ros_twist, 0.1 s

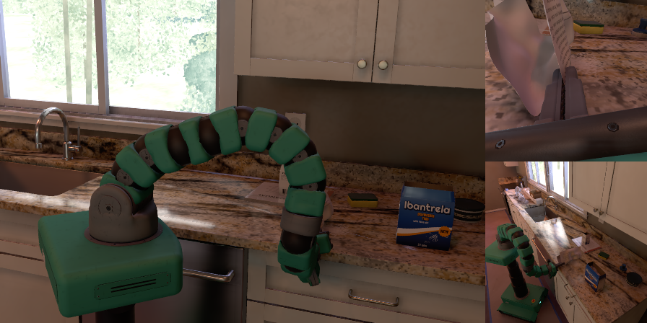R 589 -19 32, 72 69 -1, 65 -68 33, 2. Camera -260 -1191 619, 44 86 -26, 89 -45 3

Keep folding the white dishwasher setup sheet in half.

twist: {linear: {x: -0.008, y: 0.007, z: 0.003}, angular: {x: -0.22, y: -0.25, z: -0.01}}
gripper: {position: 0.000}
